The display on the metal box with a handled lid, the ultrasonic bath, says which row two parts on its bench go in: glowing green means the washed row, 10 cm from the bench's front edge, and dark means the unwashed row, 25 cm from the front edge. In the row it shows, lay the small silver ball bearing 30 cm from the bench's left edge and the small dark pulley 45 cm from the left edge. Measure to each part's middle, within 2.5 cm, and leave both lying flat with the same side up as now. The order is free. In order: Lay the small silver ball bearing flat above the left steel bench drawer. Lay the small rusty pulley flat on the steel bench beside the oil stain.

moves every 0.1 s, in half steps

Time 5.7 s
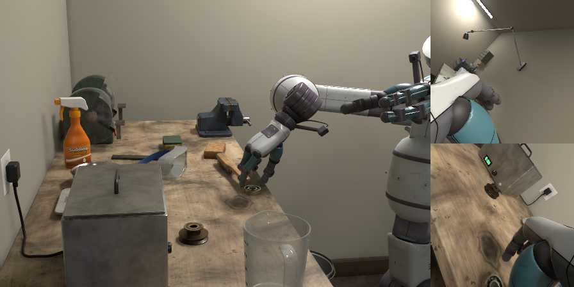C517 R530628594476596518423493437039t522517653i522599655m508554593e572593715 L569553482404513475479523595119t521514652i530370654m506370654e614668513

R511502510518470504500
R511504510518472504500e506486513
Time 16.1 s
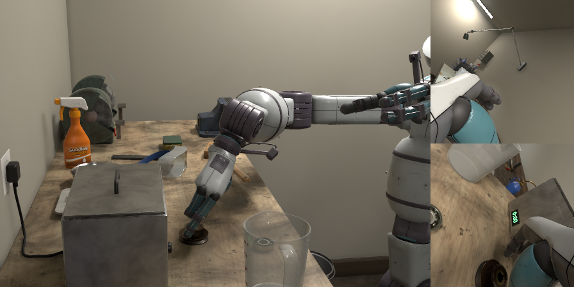C517 R492628526463592512469500405055t521507653i521609654m509555593e562592649 L569553482404513475479523595119t521514652i530370654m506370654e614668513

R500530502i500495500
R500524500t500505500i500495500
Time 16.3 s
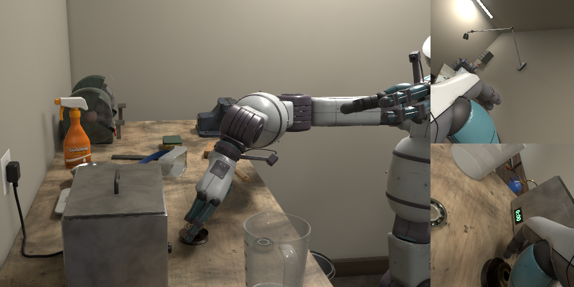C517 R493631526463592511469499405050t521510653i521606654m509555593e562594649 L569553482404513475479523595119t521514652i530370654m506370654e614668513

R500518500t500505500i500495500
Rt500505500i500495500
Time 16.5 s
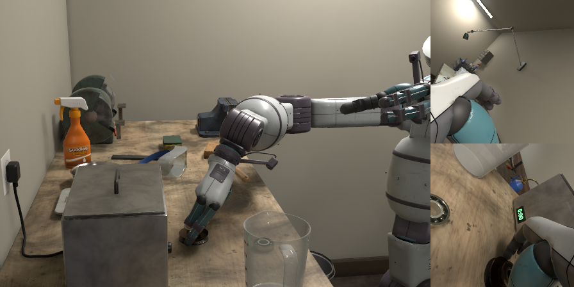C517 R492633526463592511469499405046t521513653i521604654m509555593e562595649 L569553482404513475479523595119t521514652i530370654m506370654e614668513

R500504500t500504500i501500500
Rt501504500
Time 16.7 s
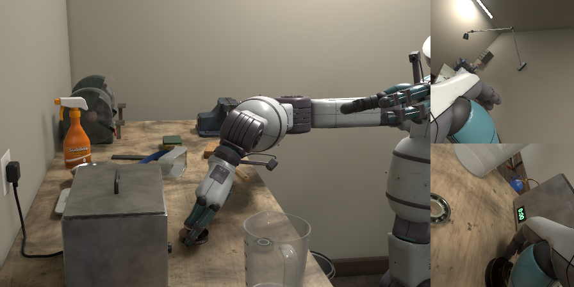C517 R492634526463592511469499405042t521516653i521602654m509555593e562595649 L569553482404513475479523595119t521514652i530370654m506370654e614668513

Rt501500500i500499500
Rt501507500i501490500m500500498
Rt501515499i501482499m500499496
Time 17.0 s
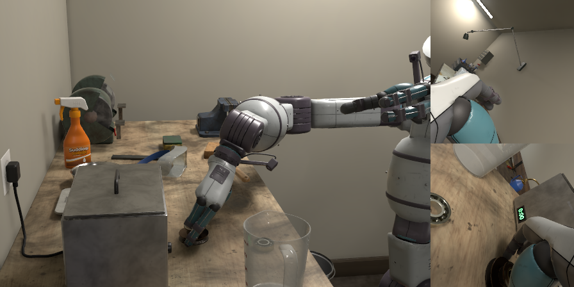C517 R492634526463592511469499405041t521517653i521601655m509555592e562595649 L569553482404513475479523595119t521514652i530370654m506370654e614668513

Rt502521497i503478497
Rt502521497m500500496
